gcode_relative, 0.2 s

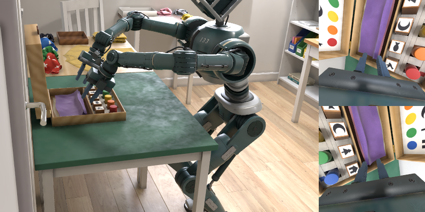R 633 -107 854, 51 17 -84, 86 -1 52, 28. L 633 104 854, 51 -17 -84, -85 0 -52, 29. Base. Camera 848 1655 1525, -29 -86 -41, -95 29 6

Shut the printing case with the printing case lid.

T1 G91 G1 X-2.4 Y0.1 Z21.8 A-0.1 B2.1 C-0.1 S27.7
T2 G91 G1 X-3.5 Y0.1 Z21.5 A0.0 B1.5 C-0.1 S28.5
